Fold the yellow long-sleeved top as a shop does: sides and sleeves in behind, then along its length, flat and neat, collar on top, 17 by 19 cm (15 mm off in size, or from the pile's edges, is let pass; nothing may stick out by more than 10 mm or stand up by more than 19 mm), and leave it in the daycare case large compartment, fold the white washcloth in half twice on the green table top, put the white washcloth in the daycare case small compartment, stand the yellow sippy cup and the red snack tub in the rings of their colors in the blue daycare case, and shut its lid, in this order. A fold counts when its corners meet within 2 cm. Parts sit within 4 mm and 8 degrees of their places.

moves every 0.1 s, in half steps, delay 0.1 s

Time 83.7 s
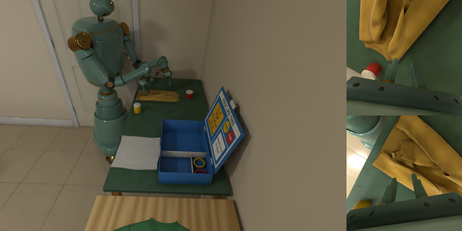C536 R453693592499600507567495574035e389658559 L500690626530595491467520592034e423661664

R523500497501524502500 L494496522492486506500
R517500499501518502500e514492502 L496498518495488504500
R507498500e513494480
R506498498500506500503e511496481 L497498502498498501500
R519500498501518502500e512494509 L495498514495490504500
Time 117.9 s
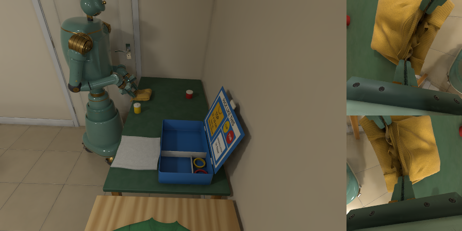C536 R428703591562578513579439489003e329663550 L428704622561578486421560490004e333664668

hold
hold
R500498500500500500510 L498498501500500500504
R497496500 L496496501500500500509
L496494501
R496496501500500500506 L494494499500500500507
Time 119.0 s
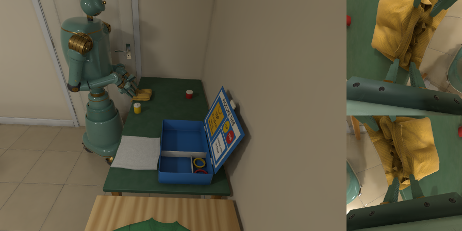C536 R426701591562578513579440489026e328663550 L426702622561578486421560490026e331664668

L497498500
hold
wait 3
B496500500
B485500500
B469500500
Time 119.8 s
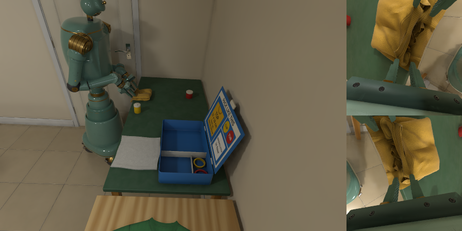C536 R424701591561578513579440489026e325663550 L424702622561578486421560490026e328663668

L494496499 B456500500
B449500500
B450500500
B459500500
B473500500
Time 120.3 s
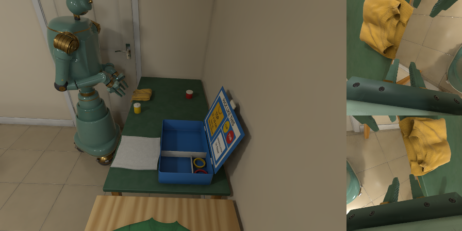C536 R399701591562578513579439489026e302663550 L400702622561578486421561490026e305663668

hold
R504502499 L506502501500500500500
hold
hold
hold
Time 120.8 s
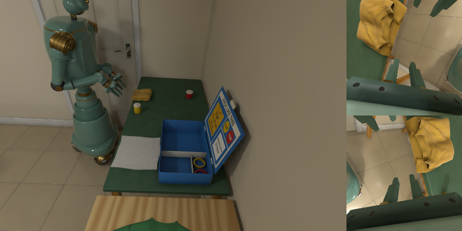C536 R397701591562578513579440489026e299663550 L397702622562578486421561490026e302663668

hold
hold
R511492501500500500497 L512492499500500500497
R524482499500500503494 L524480499500500503494
R543472500501500504500 L542470498501500504500
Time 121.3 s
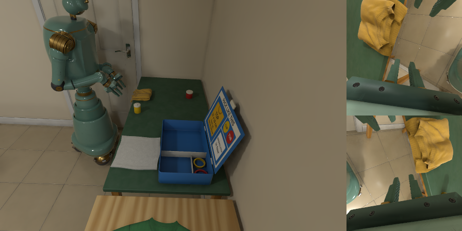C536 R399699591561578513579440489020e301663550 L399700622561578486421560490020e304664668

R554468501501498504496 L552466498499502506496
R558468501499498506500 L559466498499502506500
R558472501499500506496 L559470498499502506496
R561478501499500506500 L560476497502500506500
R563484500502498506500 L562482495500500507500
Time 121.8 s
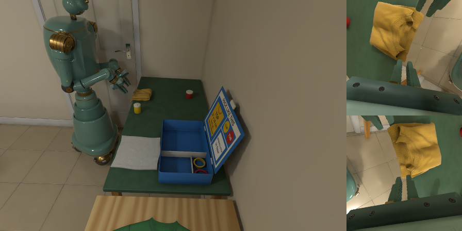C536 R414692591557581513582444489012e319667554 L414692621557581485418556491012e321667663

R563490500502498509500e580502502 L564490494499502508500e578500490
R564494498502500509496e581498501 L565494496499502508497e579496495
R568496500502498509500 L568496496499502508500e578492490
R568496500503498510500 L569496495497502510500e577488486
R568496500503498510500 L569498495497502510500e577484486
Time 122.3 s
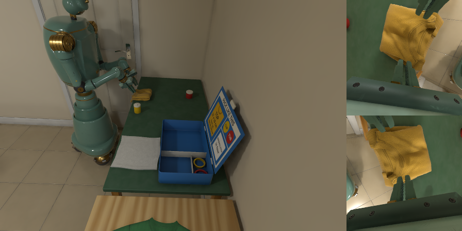C536 R431691591550585516587451490007e340666555 L431691620550585483413549491008e342666660

R568496500502498509493 L569498495497502510492e576478487
R566498500502498509500 L566498494497502510500e573474487
R561498501503500508500 L562498495499502508500e567472489
R556500500503500508500e558476523 L558500496499502508500
R550504499502498509500e547476532 L552506498499502508500
